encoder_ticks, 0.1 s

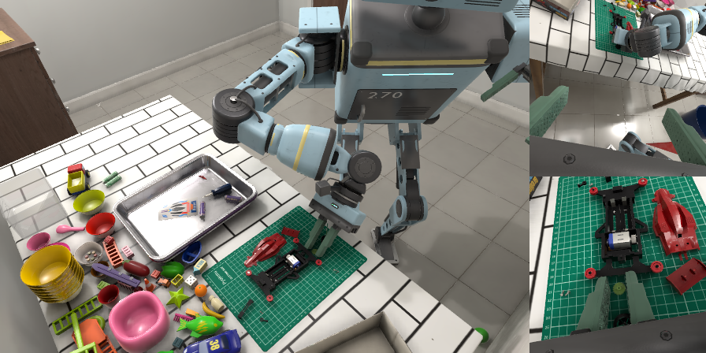R joints 121 39 -102 117 -138 101 120, 557 -250 18, 53 -47 -71, -66 -75 0, 20. L joints 30 136 19 136 6 24 -48, 400 124 262, 25 -75 -61, -83 -49 27, 110. Torso joints 275. Camera 1036 -285 691, -72 -10 -69, -8 99 -6
3425,2497,883,3376,477,3202,3414,20,2385,3601,2261,3600,2111,2321,1507,110,275

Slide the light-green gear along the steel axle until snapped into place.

3424,2498,883,3375,476,3201,3413,20,2384,3601,2262,3599,2111,2321,1507,110,275
